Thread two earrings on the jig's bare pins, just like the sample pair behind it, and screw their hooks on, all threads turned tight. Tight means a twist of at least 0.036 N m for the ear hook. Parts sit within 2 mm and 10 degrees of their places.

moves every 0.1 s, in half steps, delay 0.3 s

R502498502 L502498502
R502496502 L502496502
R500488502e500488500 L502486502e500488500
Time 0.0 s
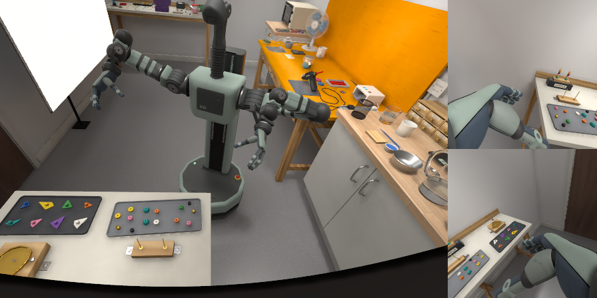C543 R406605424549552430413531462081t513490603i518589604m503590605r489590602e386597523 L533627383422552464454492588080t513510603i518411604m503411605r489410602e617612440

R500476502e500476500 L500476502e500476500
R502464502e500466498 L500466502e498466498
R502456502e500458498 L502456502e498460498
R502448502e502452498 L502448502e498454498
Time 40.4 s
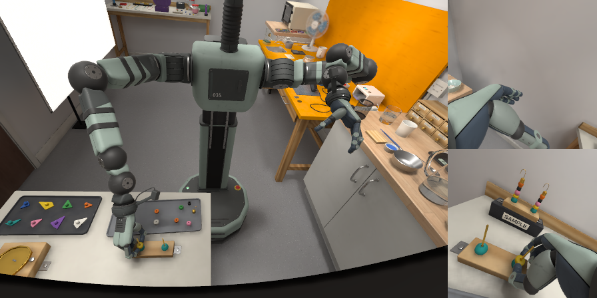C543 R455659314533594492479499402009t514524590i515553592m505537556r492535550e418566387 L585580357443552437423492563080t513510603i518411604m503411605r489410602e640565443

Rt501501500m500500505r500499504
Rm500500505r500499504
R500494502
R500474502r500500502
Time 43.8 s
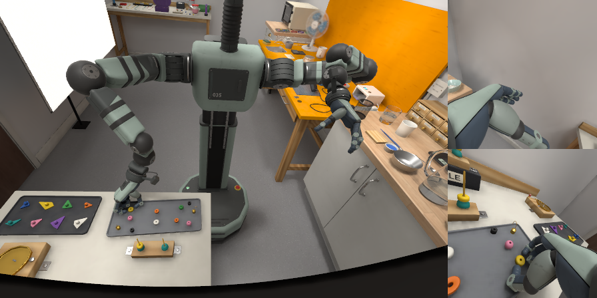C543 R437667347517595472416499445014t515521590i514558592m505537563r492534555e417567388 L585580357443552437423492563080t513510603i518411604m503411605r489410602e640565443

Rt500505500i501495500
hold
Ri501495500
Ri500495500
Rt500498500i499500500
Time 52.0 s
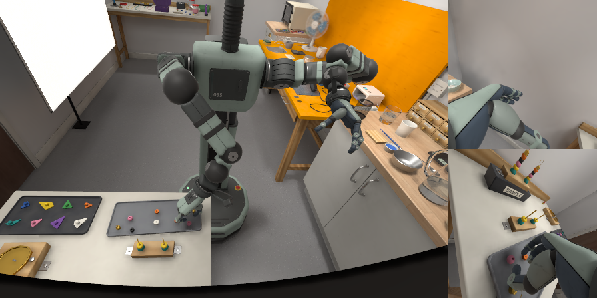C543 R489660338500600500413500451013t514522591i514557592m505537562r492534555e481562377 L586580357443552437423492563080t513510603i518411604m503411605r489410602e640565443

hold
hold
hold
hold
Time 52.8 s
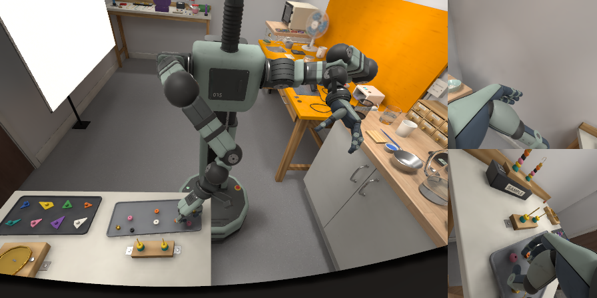C543 R489661338500600500413500451013t514522591i514557592m505537562r492534555e482563377 L586580357443552437423492563080t513510603i518411604m503411605r489410602e640565443

R498510502
hold
hold
hold
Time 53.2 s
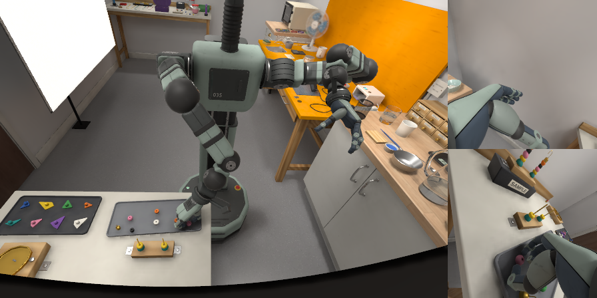C543 R488666336500600500413500451013t514522591i514557592m505537562r492534555e482568376 L586581357443552437423492563080t513510603i518411604m503411605r489410602e640565443

Rt500501500i500498500
Rt500505500i500495500
hold
Ri500495500
Ri500495500
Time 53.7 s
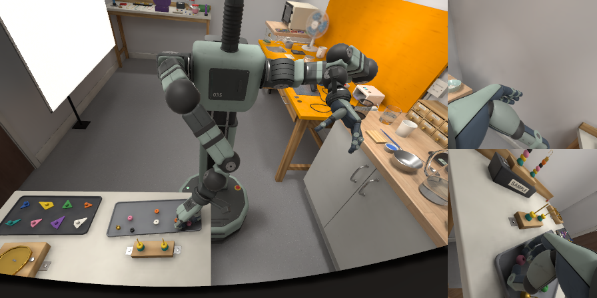C543 R488666336500600500413500451012t514522591i514557592m505537562r492534555e482568376 L586580357443552437423492563080t513510603i518411604m503411605r489410602e640565443

Rt500498499i500499499
Rt500500498i500498498m500500499r500500499
Rt501504497i501496497m500500497r500500497
Rt501505498
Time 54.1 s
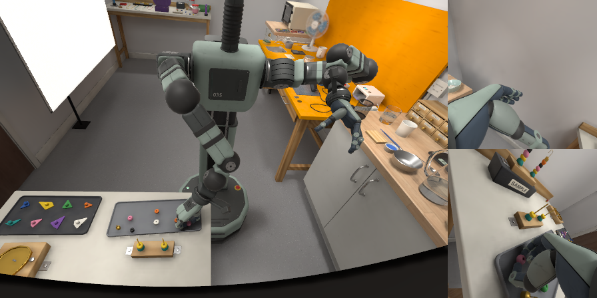C543 R488666336500600500413500451006t514525591i515552592m506537562r492534555e482568376 L586580357443552437423492563080t513510603i518411604m503411605r489410602e640565443

Rt501506499i501495499m500500497
Rm500500497r500500498
Rr500500498
Rt501506498i501494498m500500497r500500498
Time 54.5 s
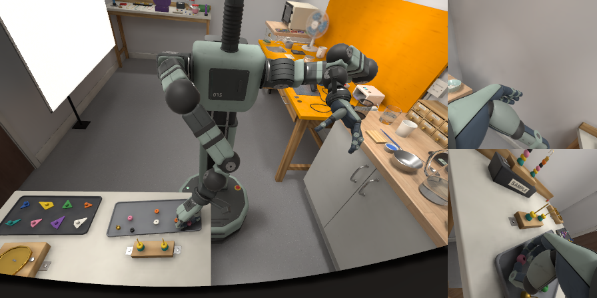C543 R488667336500600500413500451005t515526589i515551590m506537559r492534553e482568376 L586580357443552437423492563080t513510603i518411604m503411605r489410602e640565443

R498496502r500500498
R496476501m500500498r500500498
R489452496m500500498r500501498
R467430481
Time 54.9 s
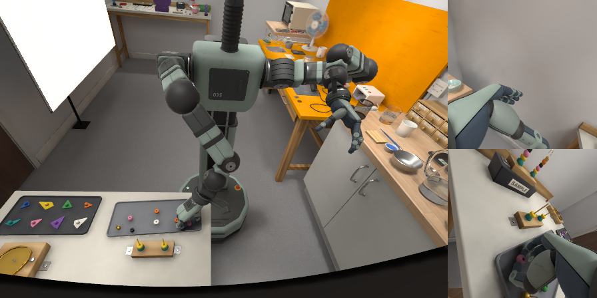C543 R488667336500600500413500451005t515526590i516550591m506537556r492534551e482568376 L586580357443552437423492563080t513510603i518411604m503411605r489410602e640565443

R444420466
R426420454m500501499r500501499
R415432446
R408458440
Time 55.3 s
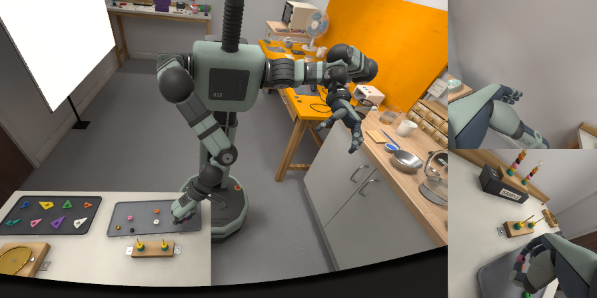C543 R483655333500600500413500451005t515526590i516550591m506537554r492535548e479560376 L586580357443552437423492563080t513510603i518411604m503411605r489410602e640565443

R408484440
R422498451
R445502468
R472500486498500500500
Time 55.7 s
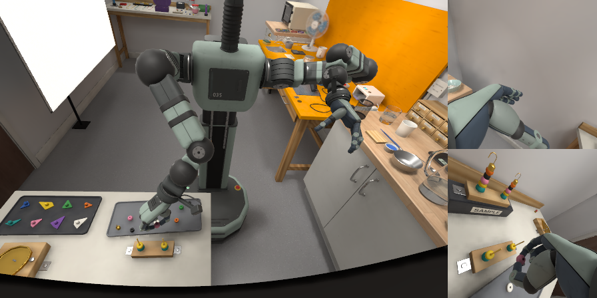C543 R465643320500600500413500451005t515526590i516550591m506538553r492536548e467551377 L586580357443552437423492563080t513510603i518411604m503411605r489410602e640565443

R492498498
R498498502
hold
hold
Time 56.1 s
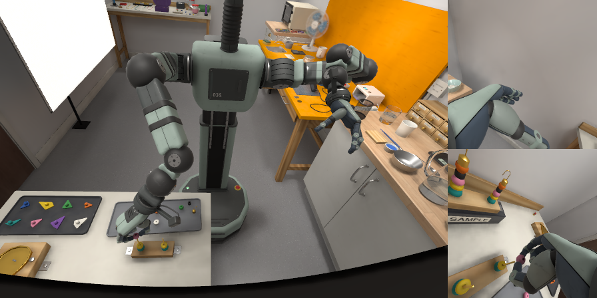C543 R455643314500600500413500451005t515526590i516550591m506538553r492536548e461554376 L586580357443552437423492563080t513510603i518411604m503411605r489410602e640565443

hold
hold
hold
R497508505
R497518505
